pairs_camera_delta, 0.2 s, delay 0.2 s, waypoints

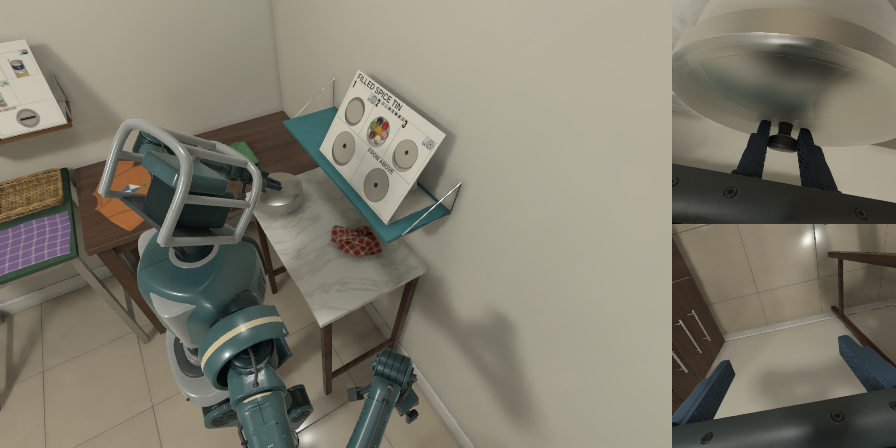R 135 395 830, 13 60 79, -51 -64 57, 110. L -247 -161 1488, 63 18 76, -51 -65 57, 29. Base. Camera 1084, 1 -67 -74

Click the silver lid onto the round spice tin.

R: position x=+1 y=+0 z=+0 rotation rx=+0.0 ry=+0.1 rz=-0.4 | L: position x=-1 y=+0 z=+0 rotation rx=+0.6 ry=+0.3 rz=-0.3 grip=-28 | base forward=+0 left=+0 turn_left=+0.0
